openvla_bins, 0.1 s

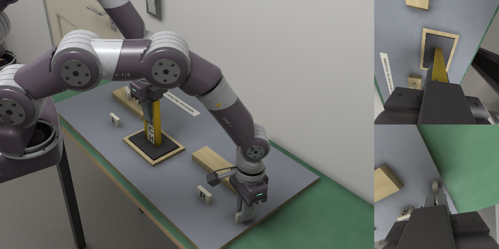R 142 218 1099, -1 81 59, 41 54 -73, 10. L -105 -26 1291, 1 80 60, -77 39 -50, 10. Base. Camera 871, 0 -81 -59

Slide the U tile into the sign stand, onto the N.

128 128 128 128 128 128 0 128 128 128 128 128 128 68 128 128 128
